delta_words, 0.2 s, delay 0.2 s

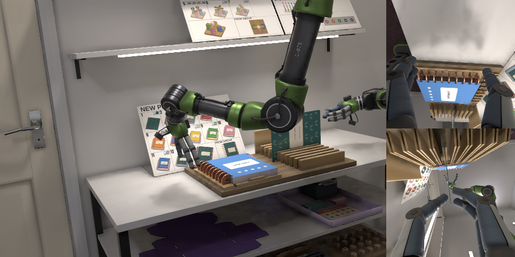R 526 350 1696, -87 20 -45, 46 -1 -89, 8, tips 0 -13 145, 12 12 147, -12 12 146. L -54 399 1403, 19 98 7, -36 0 93, 126, tips 0 73 146, 12 -71 147, -12 -71 146. Base. Camera 1295, -2 21 98, 100 8 0

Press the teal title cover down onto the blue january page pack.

R left 13 up 1 near 5 tipaway 0 close 1t500500501i500500500m500499500 L right 0t500500500i500500500m500500500 B500500500
